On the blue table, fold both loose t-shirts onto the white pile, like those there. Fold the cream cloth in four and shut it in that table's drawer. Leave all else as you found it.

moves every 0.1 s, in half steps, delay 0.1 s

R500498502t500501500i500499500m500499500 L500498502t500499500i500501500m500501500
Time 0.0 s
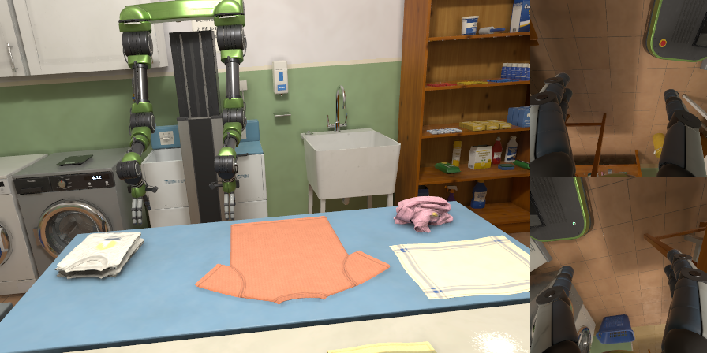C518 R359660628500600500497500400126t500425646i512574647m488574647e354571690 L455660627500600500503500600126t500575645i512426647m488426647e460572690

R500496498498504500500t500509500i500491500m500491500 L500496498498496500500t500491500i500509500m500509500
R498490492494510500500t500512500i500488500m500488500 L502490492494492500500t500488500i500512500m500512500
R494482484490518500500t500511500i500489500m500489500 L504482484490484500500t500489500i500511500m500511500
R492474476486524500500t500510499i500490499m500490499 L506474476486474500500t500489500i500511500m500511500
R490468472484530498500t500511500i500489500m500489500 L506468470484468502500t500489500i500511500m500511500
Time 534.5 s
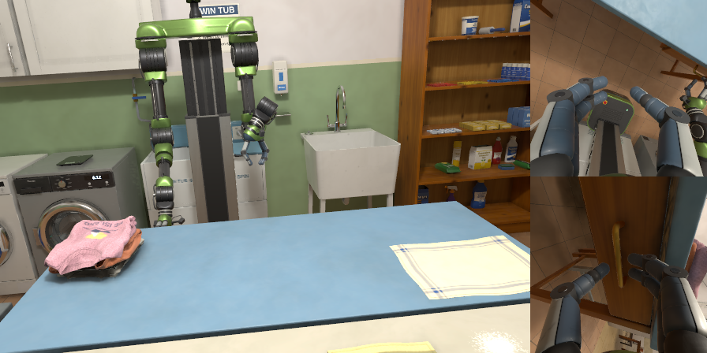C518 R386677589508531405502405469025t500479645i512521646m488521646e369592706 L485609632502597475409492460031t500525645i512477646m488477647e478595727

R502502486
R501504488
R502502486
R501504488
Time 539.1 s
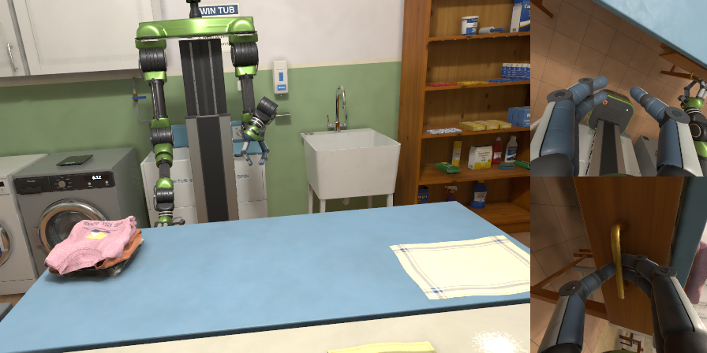C518 R386679591508531405502405469003t500490644i512509646m488510646e369593707 L485609632502597475409492460031t500525645i512477646m488477647e478595728

R498498520
R498498520
R498498522
R498498522
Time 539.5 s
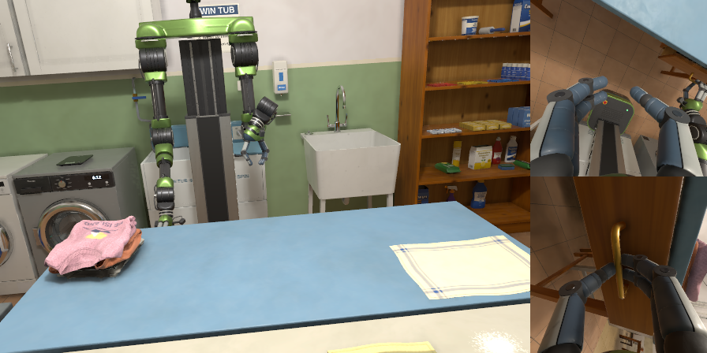C518 R386679594508531405502405469003t500490644i512509646m488510646e369593710 L485609632502597475409492460031t500525645i512477646m488477647e478595728

R498498522
R498498520
R498498520
R498498520
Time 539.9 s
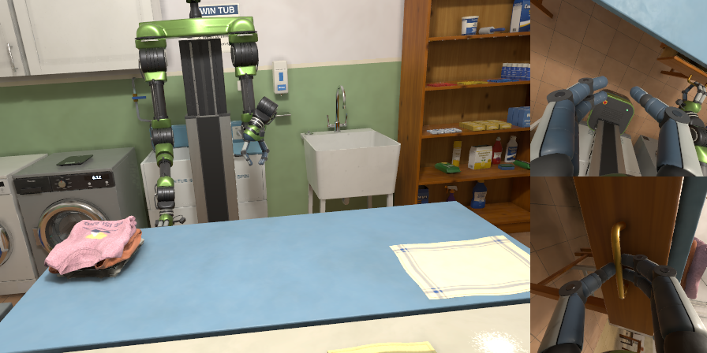C518 R386679597508532405502405469003t500490644i512509646m488510646e368594713 L485609632502597475409492460031t500525645i512477646m488477647e478595728

R498496520
R498498520
R498498520
R498496520
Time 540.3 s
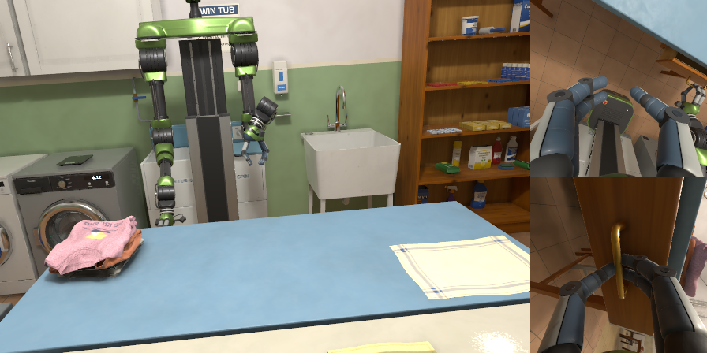C518 R385679599508532405502405469003t500490644i512509646m488510646e368594716 L485609632502597475409492460031t500525645i512477646m488477647e478595728

R498496520
R498498520
R498498520
R498496520
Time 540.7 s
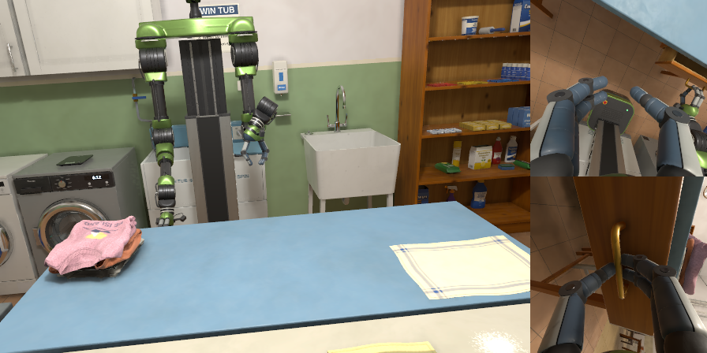C518 R385679602508532405502405469003t500489644i512509646m488510646e367595718 L485609632502597475409492460031t500525645i512477646m488477647e478595728

R498496520
R498498520
R498498520
R498498520
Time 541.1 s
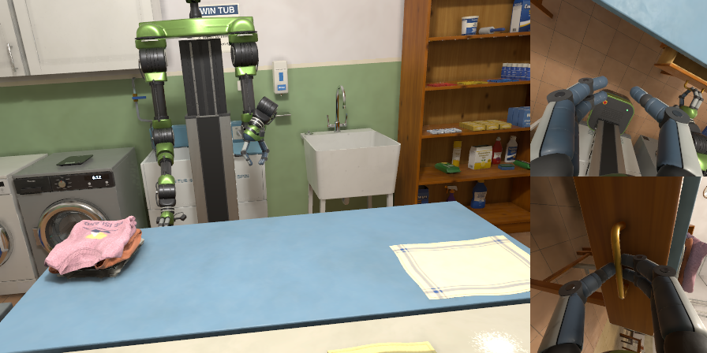C518 R385679604508532405502405469003t500489644i512509646m488510646e367595721 L485609632502597475409492460031t500525645i512477646m488477647e478595728

R498496520
R498496520
R498496520
R498498520
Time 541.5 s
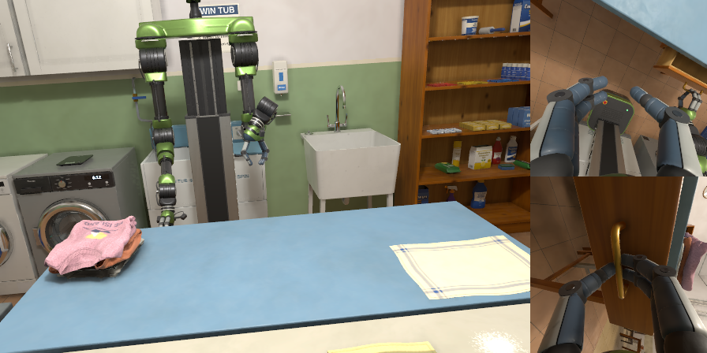C518 R385679607508532405503405468003t500489644i512509646m488510646e366595724 L485609632502597475409492460031t500525645i512477646m488477647e478595728

R498498520
R498496520
R498496520
R498496520
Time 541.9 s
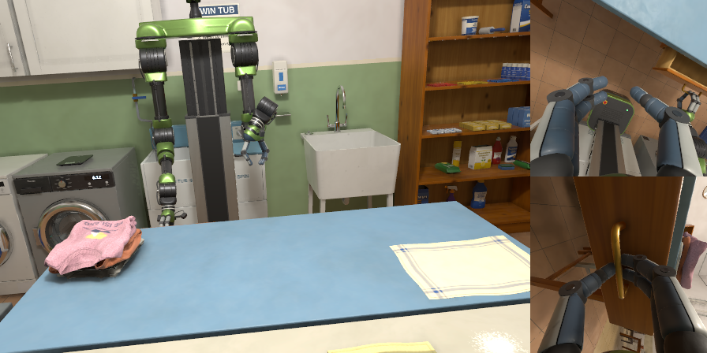C518 R385679609508532405503405468003t500489644i512509646m488510646e366595726 L485609632502597475409492460031t500525645i512477646m488477647e478595728

R498498520
R498498520
R498496520
R498496520
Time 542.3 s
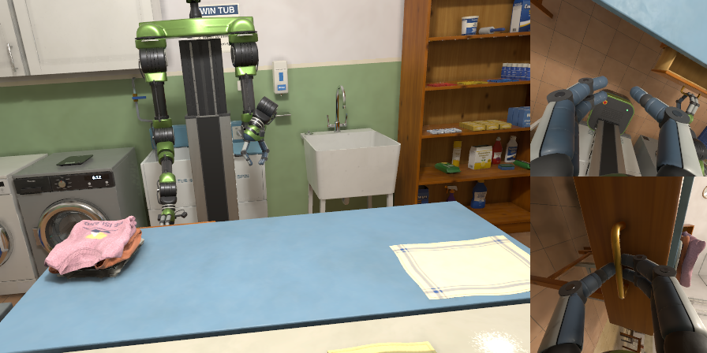C518 R384679612508532405502405469003t500489644i512509646m488510646e365595728 L485609632502597475409492460031t500525645i512477646m488477647e478595728

R498496520
R498496520
R498496520
R496496520
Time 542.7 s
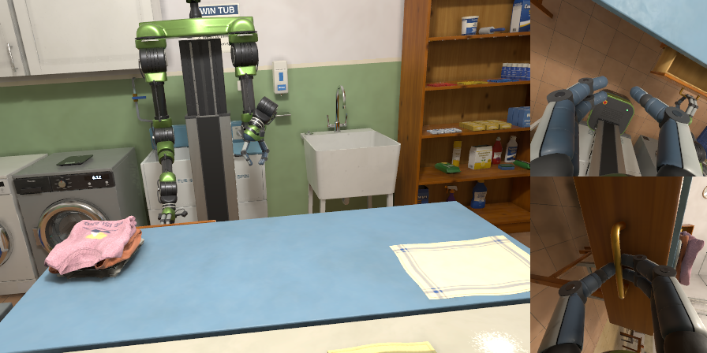C518 R384679614508532405502405468003t500489644i512509646m488510646e365595731 L485609632502597475409492460031t500525645i512477646m488477647e478595728

R496496520
R496496520
R498496518
R498496518
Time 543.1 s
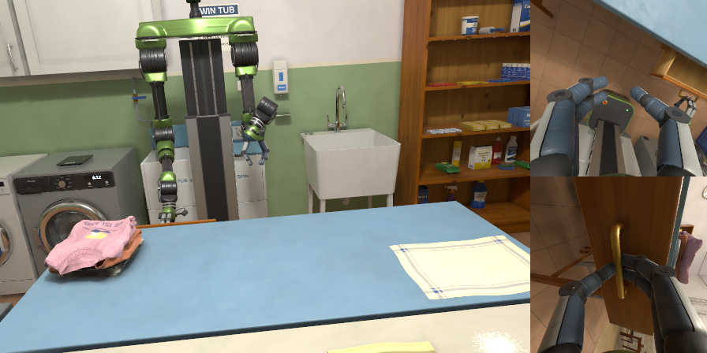C518 R384679617508532406503405468003t500489644i512509646m488509646e364595733 L485609632502597475409492460031t500525645i512477646m488477647e478595728

R498496518
R496496520
R496496520
R496496520
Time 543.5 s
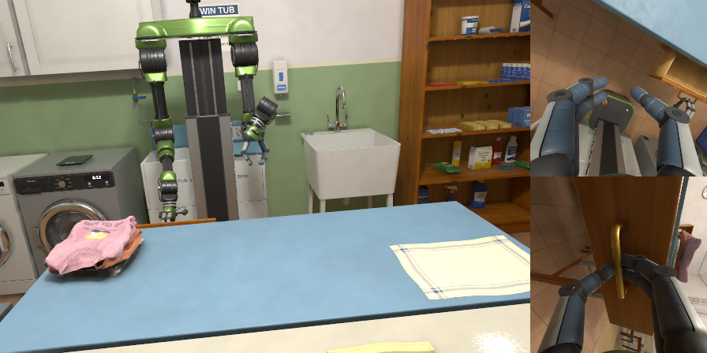C518 R384679619508532406502405468003t500489644i512509646m488509646e364595736 L485609632502597475409492460031t500525645i512477646m488477647e478595728

R496496520
R496496520
R496496520
R498496520
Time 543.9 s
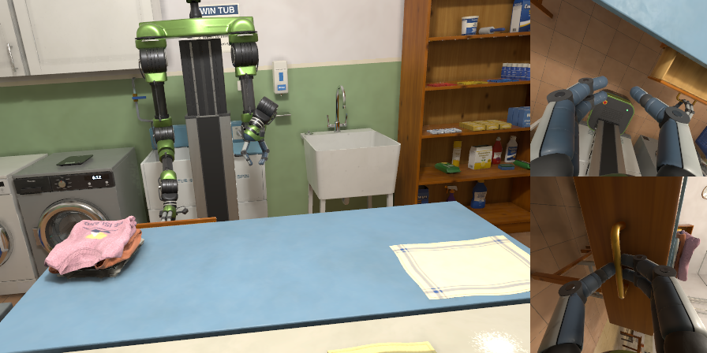C518 R384679622508532405503405468003t500489644i512509646m488509646e363595738 L485609632502597475409492460031t500525645i512477646m488477647e478595728

R498496520
R496496520
R496496520
R496496520
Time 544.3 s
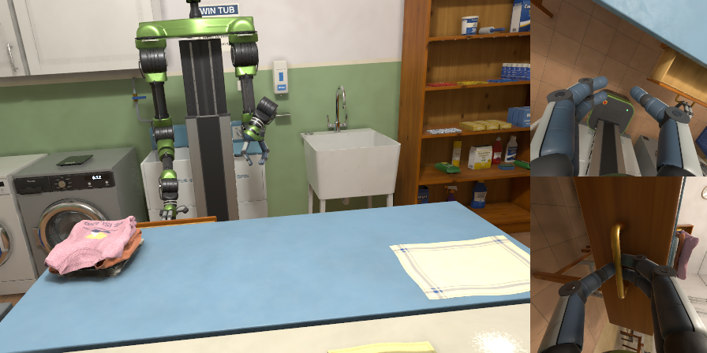C518 R383679624508532405503405468003t500489644i512509646m488509646e363595740 L485609632502597475409492460031t500525645i512477646m488477647e478595728

R496496520
R496496520
R498496518
R498496520
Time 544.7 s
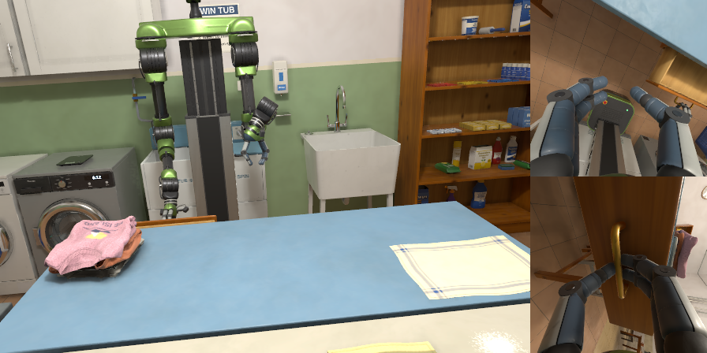C518 R383679627508532405502405468003t500489644i512509646m488509646e362594742 L485609632502597475409492460031t500525645i512477646m488477647e478595728

R496496520
R496496520
R496496520
R496496520
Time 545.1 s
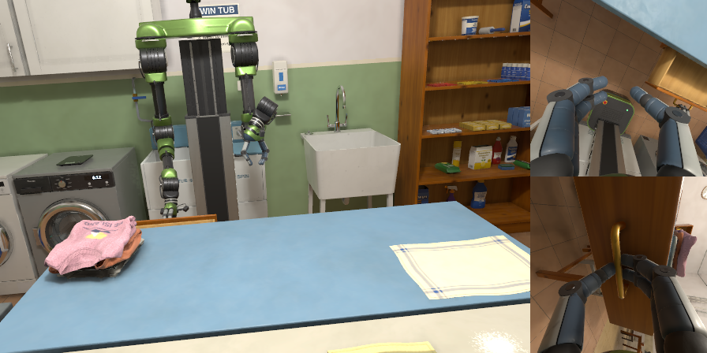C518 R383679629508532406503405468003t500489644i512509646m488509646e361594744 L485609632502597475409492460031t500525645i512477646m488477647e478595727

R498496520
R498496520
R498496520
R496496520
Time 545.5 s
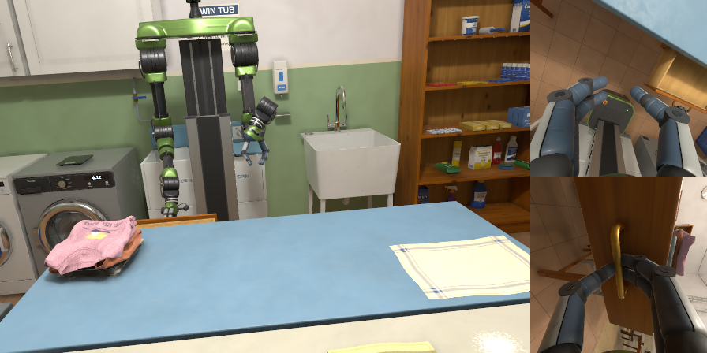C518 R383679632508532405502405468003t500489644i512509646m488509646e360594747 L485609632502597475409492460031t500525645i512477646m488477647e478595727

R496496518
R496496518
R498496518
R498496520
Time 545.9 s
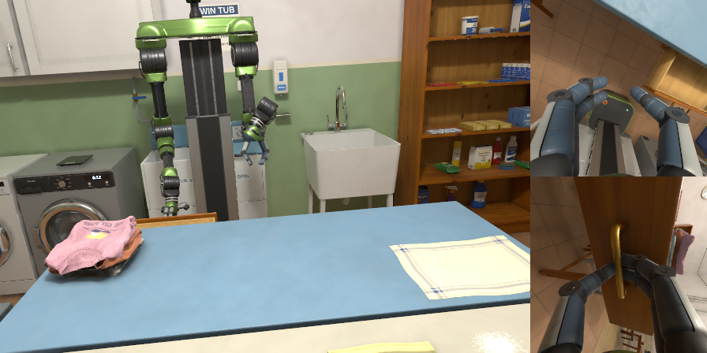C518 R383679634508532406503405468003t500489644i512509646m488509646e360593748 L485609632502597475409492460031t500525645i512477646m488477647e478595727

R498496520
R496496520
R496496520
R498496520
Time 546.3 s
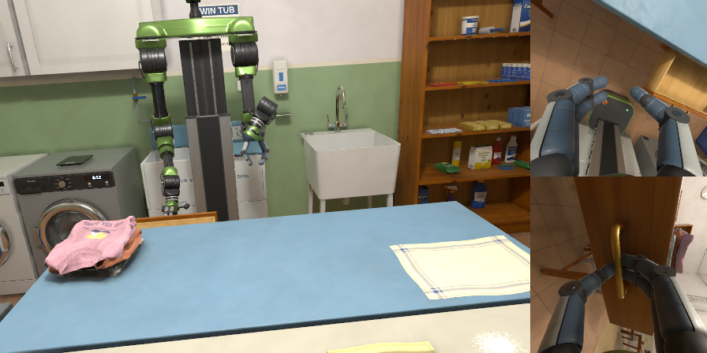C518 R382679637508532405502405468003t500489644i512509646m488509646e359593750 L485609632502597475409492460031t500525645i512477646m488477647e478595727

R498496520
R498496520
R496496520
R498496520
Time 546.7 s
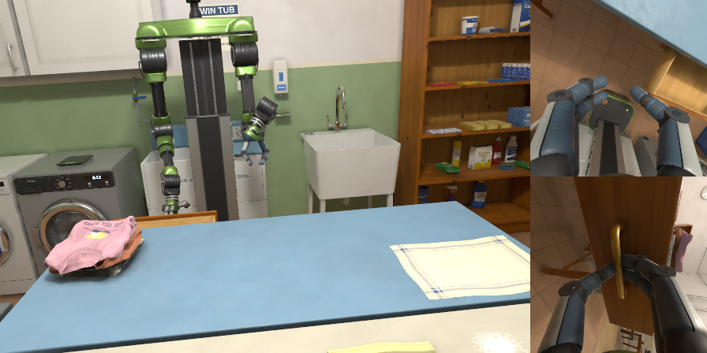C518 R382679639508532405502405468003t500489644i512509646m488509646e358592752 L485609632502597475409492460031t500525645i512477646m488477647e478595727

R498496520
R498496520
R496496520
R496496520
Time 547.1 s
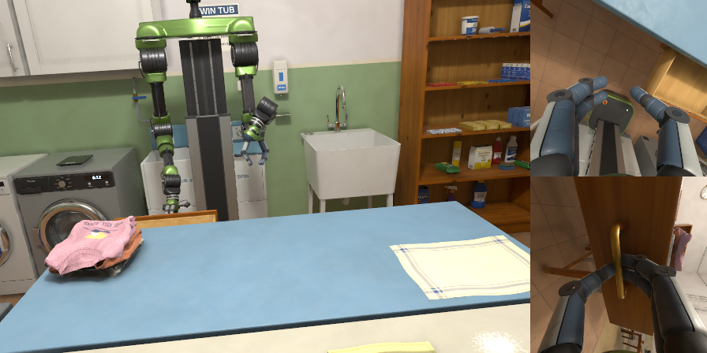C518 R382679642508532405502405468003t500489644i512509646m488509646e357592754 L485609632502597475409492460031t500525645i512477646m488477647e478595727

R498496520
R498496520
R498496520
R496496520
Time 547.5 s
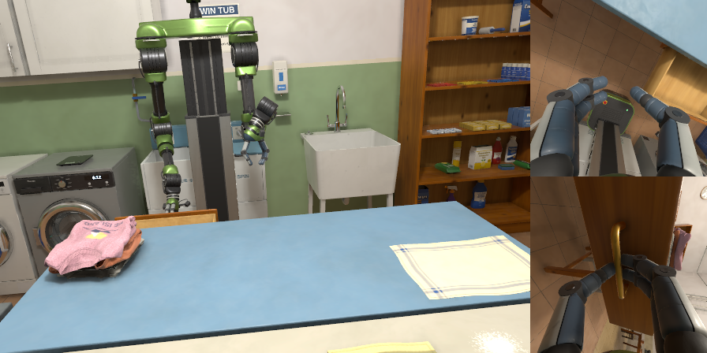C518 R382679644508532405502405468003t500489644i512509646m488509646e356591756 L485609632502597475409492460031t500525645i512477646m488477647e478595727

R498496520
R498496520
R498496520
R496496518
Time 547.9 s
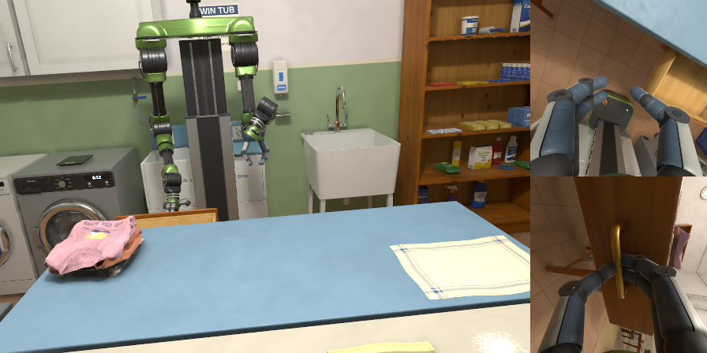C518 R382679647508532405503405468003t500489644i512509646m488509646e355590758 L485609632502597475409492460031t500525645i512477646m488477647e478595727

R498496518
R498496520
R498496520
R496496520
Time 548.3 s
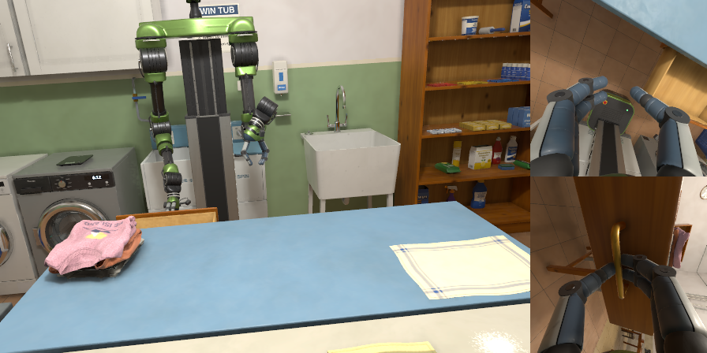C518 R381679649508532405503405468003t500489644i512509646m488509646e354590759 L485609632502597475409492460031t500525645i512477646m488477647e478595727

R496496518
R498496516
hold
hold
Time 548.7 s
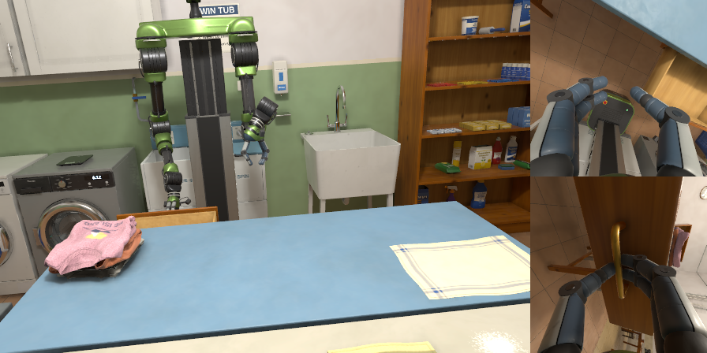C518 R381679651508532405502405468003t500489644i512509646m488509646e353589760 L485609632502597475409492460031t500525645i512477646m488477647e478595727

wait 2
Rt500516492i500487494m500488494
Rt500504499i500497499m500497499
R498496504t500499500i500501500m500501500
Rt500498500i500502500m500502500
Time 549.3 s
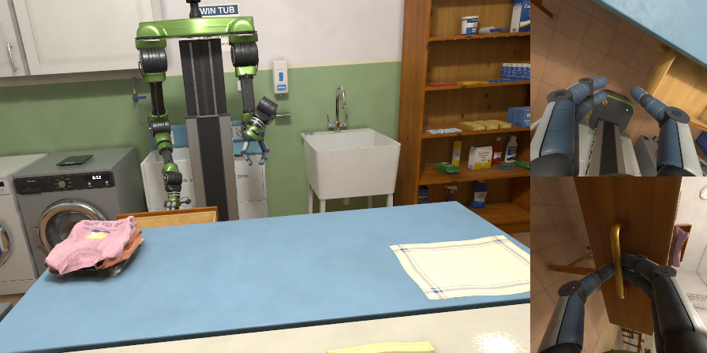C518 R381679652508532405502405468006t500488645i512510646m488510646e353589761 L485609632502597475409492460031t500525645i512477646m488477647e478595727

Rt500497500i500503500m500503500
Rt500496500i500507500m500506500
Rt500492500i500508500m500508500
R500498502500500502500t500494500
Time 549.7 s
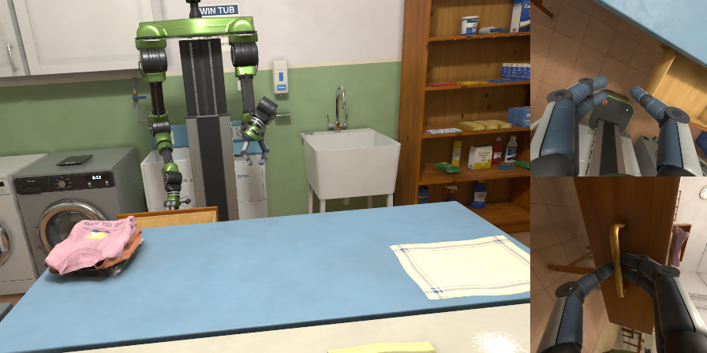C518 R381678652508532405502405469016t500483645i512516646m488516646e353589761 L485609632502597475409492460031t500525645i512477646m488477647e478595727

Ri500504500
hold
hold
hold
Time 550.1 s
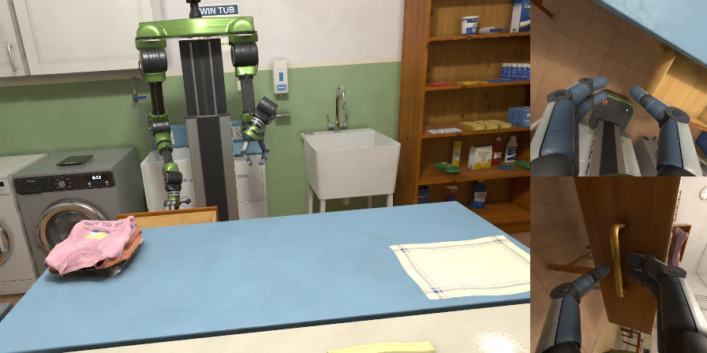C518 R381678652508532405503405469024t500479645i512520646m488520646e353589761 L485609632502597475409492460031t500525645i512477646m488477647e478595727

R498496516
R499492532500502498500
R499476550505502494500
R498456556507504491500
R497432548512506485500
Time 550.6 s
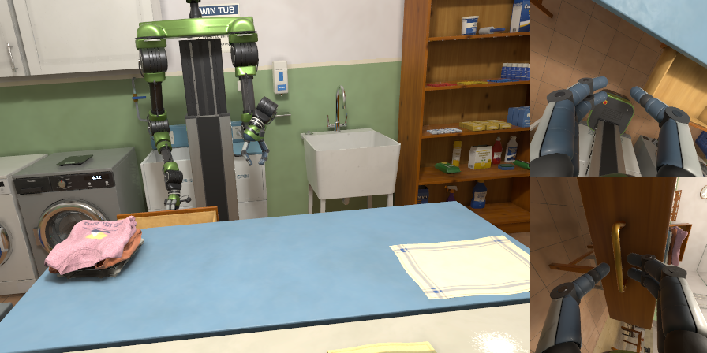C518 R381676657507533406501406467024t500479645i512520646m488520646e348586765 L485609632502597475409492460031t500525645i512477646m488477647e478595727

R498414534516508482500
R502402520518510480500
R505398511520510478500
R506402505521514476500
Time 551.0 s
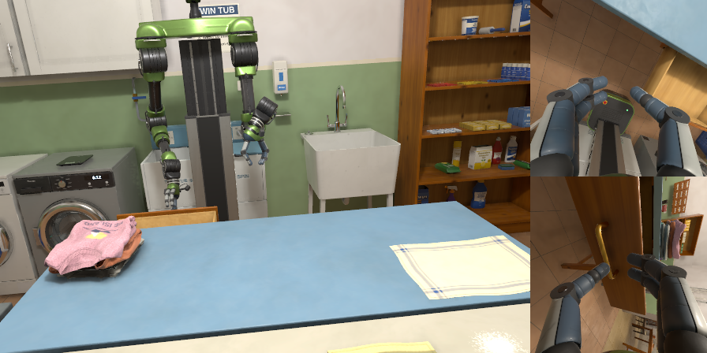C518 R380663662506541409491409459024t500479645i512520646m488520646e346581775 L485609632502597475409492460031t500525645i512477646m488477647e478595727

R504410500523518472500
R505418494523522470500
R505426492525524471500
R503432488525524471500
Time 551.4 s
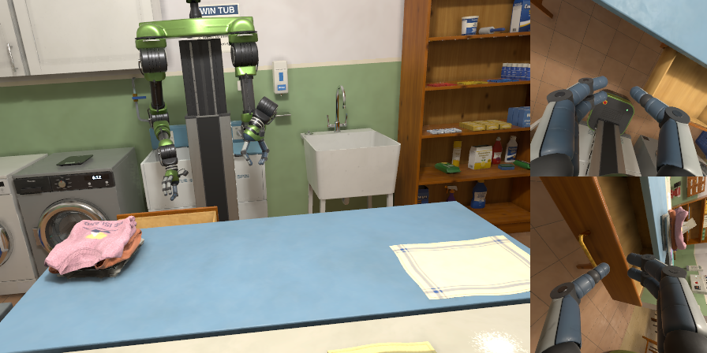C518 R381649662504551414473418450024t500479645i512520646m488520646e350579779 L485609632502597475409492460031t500525645i512477646m488477647e478595727

R504436484525526471500
R504438480525526471500
R504440478525526473500
R503444476525526473500
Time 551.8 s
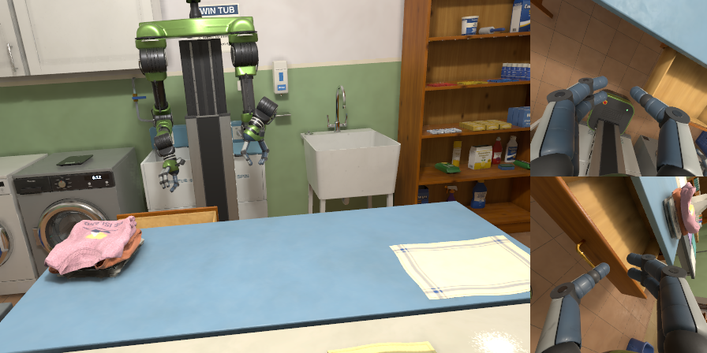C518 R382640660501563422453432444024t500479645i512520646m488520646e356582776 L485609632502597475409492460031t500525645i512477646m488477647e478595727

R503446474525526473500
R503450472525526471500
R503452470527526471500
R503454468527526471500
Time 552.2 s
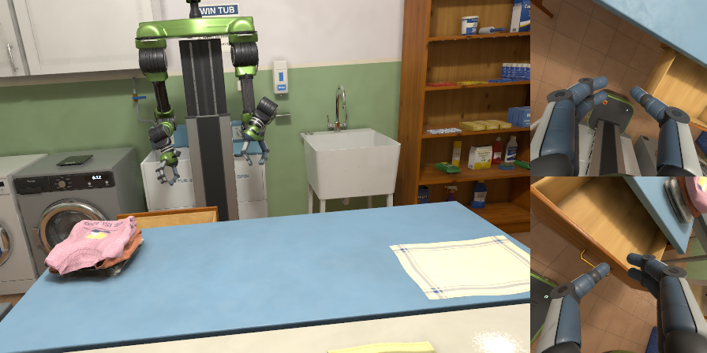C518 R382631655501573432435448444024t500479645i512520646m488520646e362587768 L485609632502597475409492460031t500525645i512477646m488477647e478595727

R506456466527526473500
R506460466525530475500
R508460465525532477500
R511462459522534480500
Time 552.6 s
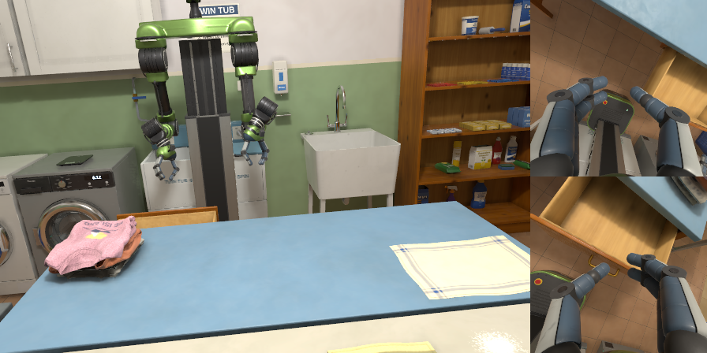C518 R383625650503582443421467449024t500479645i512520646m488520646e364591756 L485609632502597475409492460031t500525645i512477646m488477647e478595727

R515464455522536482500
R520466448522538484500
R524466442524538484500
R529468437524538484500
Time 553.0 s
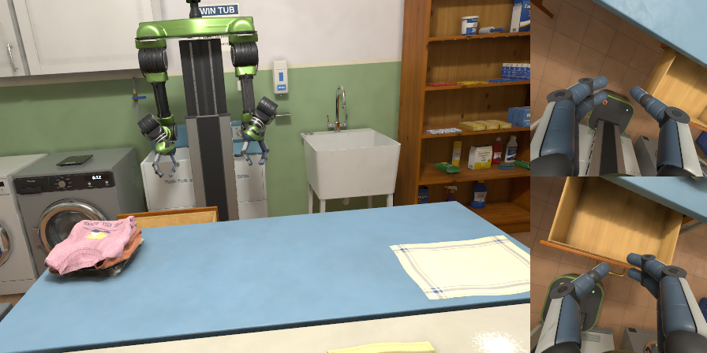C518 R385620643501588453409481463024t500479645i512520646m488520646e365594742 L485609632502597475409492460031t500525645i512477646m488477647e478595727

R531468433524538484500
R532470427522538482500
R534472425522538484500
R529476433520534486500
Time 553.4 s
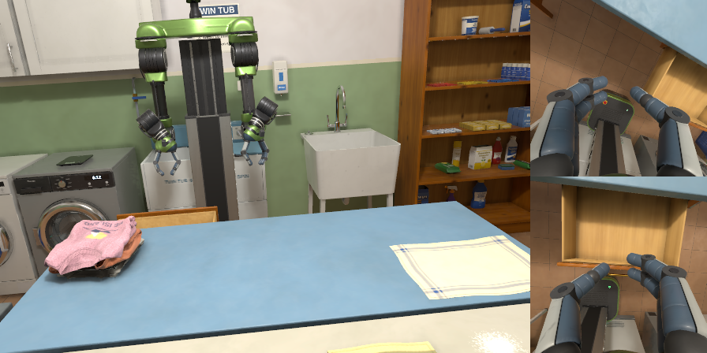C518 R390615632500594465402494481024t500479645i512520646m488520646e366595725 L485609632502597475409492460031t500525645i512477646m488477647e478595727

R526480443515528488500
R521486456511522489500
R516490468509516493500
R510494481
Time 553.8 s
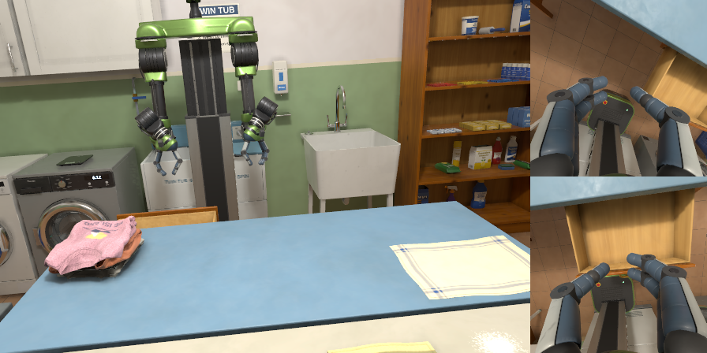C518 R395612623502597474400501497024t500479645i512520646m488520646e367594714 L485609632502597475409492460031t500525645i512477646m488477647e478595728

R505496490
hold
hold
hold
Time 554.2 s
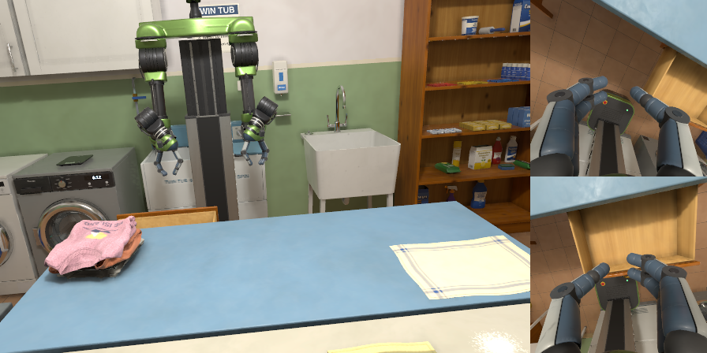C518 R396612621502597476400502500024t500479645i512520646m488520646e367594712 L485609632502597475409492460031t500525645i512477646m488477647e478595728

hold
B502502500
B506506500
B510510500
B514515500
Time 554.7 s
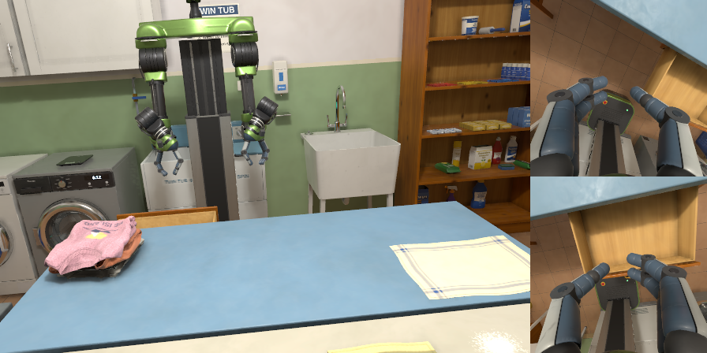C518 R397612619502597475400502500024t500479645i512520646m488520646e370594710 L486609631503597475409492460031t500525645i512477646m488477647e481595725

B518519500
B522523500
B525526500
B529530500
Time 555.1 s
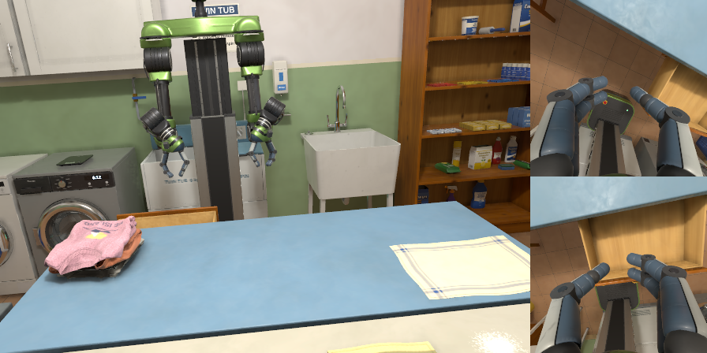C518 R407612611502597475400502500024t500479645i512520646m488520646e380594702 L496609623502597475409492460031t500525645i512477646m488477647e491595717

B533533500
B536537500
B538540500
B541542500
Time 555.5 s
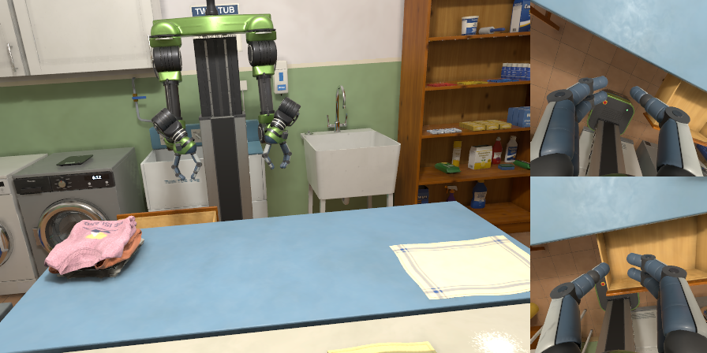C518 R423612598502597475400502500024t500479645i512520646m488520646e397594688 L512609610502597475409492460031t500525645i512477646m488477647e508595703

B543545500
B546547500
B547549500
B549550500
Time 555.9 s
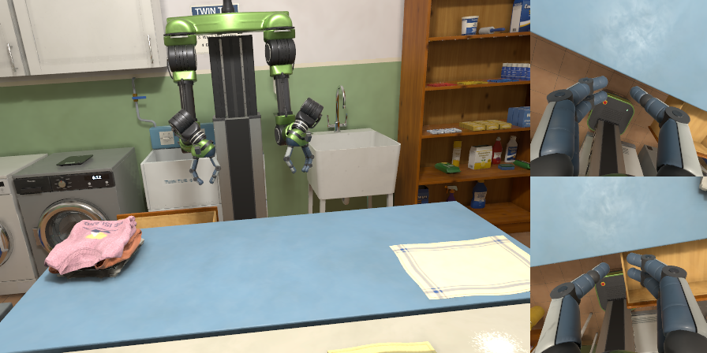C518 R444612581502597475400502500024t500479645i512520646m488520646e419594670 L533609592502597475409492460031t500525645i512477646m488477647e530595686

B550552500
B551553500
B551553500
B552553500
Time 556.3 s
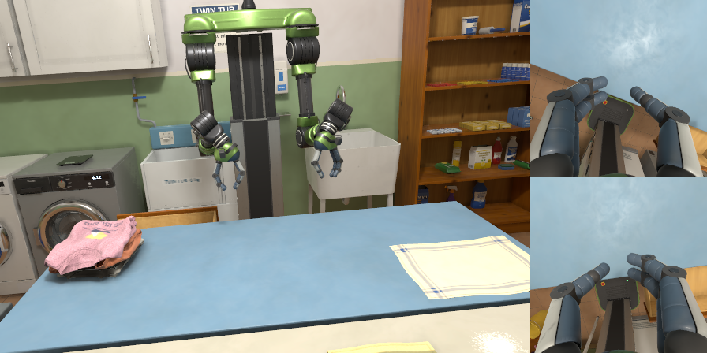C518 R469612561502597475400502500024t500479645i512520646m488520646e444594651 L558609573502597475409492460031t500525645i512477646m488477647e555595666

B552553500
B551553500
B550552500
B549551500
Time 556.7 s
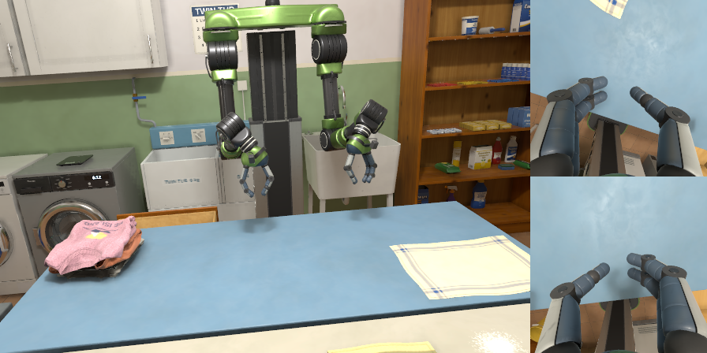C518 R494612541502597476400502500024t500479645i512520646m488520646e468594630 L583609552502597475409492460031t500525645i512477646m488477647e580595646

B547549500
B545547500
B544545500
B542543500
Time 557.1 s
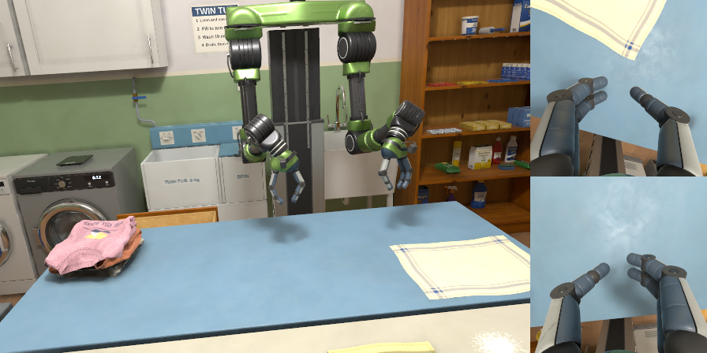C518 R517612523502597476400502500024t500479645i512520646m488520646e491594612 L606609534502597475409492460031t500525645i512477646m488477647e602595628

B539540500
B536537500
B533534500
B529530500
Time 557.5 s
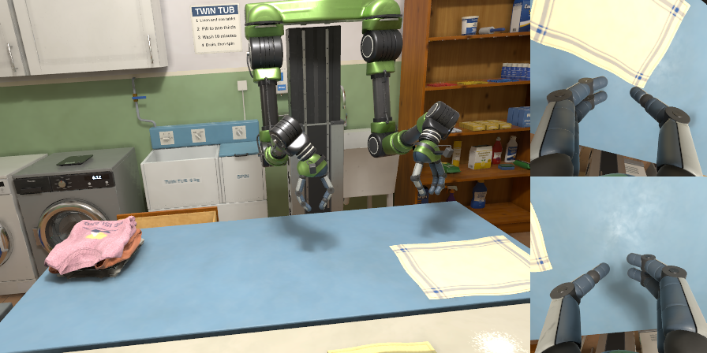C518 R535612507502597476400502500024t500479645i512520646m488520646e508594598 L624609519502597475409492460031t500525645i512477646m488477647e620595613

B525526500
R496498504 B522523500
B518519500
B514515500
